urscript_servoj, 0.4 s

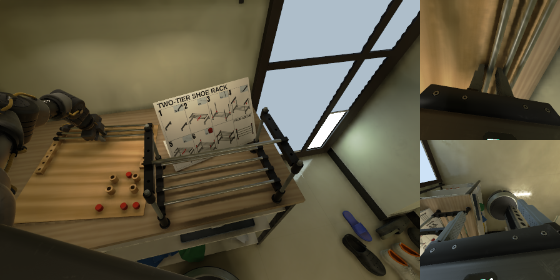R joints 151 59 -133 126 -84 30 -155, 383 -420 394, 0 0 -100, -84 -54 0, 110. L joints 76 49 -123 42 -35 17 25, 597 650 32, 28 8 -96, 92 26 29, 24. Torso joints 841. Head 13 49. Camera 127 17 703, 63 14 -76, 22 -98 0
servoj([2.6385, 1.0276, -2.3168, 2.1986, -1.4714, 0.5197, -2.7116]) # right
rq_move(0) # right
servoj([1.3334, 0.8603, -2.1392, 0.7246, -0.6135, 0.3037, 0.4398]) # left
rq_move(198) # left
set_torso([0.841])
set_head([0.2214, 0.8613])

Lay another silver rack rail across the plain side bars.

servoj([2.6373, 1.0268, -2.3170, 2.1974, -1.4708, 0.5195, -2.7120]) # right
servoj([1.3338, 0.8606, -2.1389, 0.7258, -0.6140, 0.3024, 0.4403]) # left
rq_move(254) # left
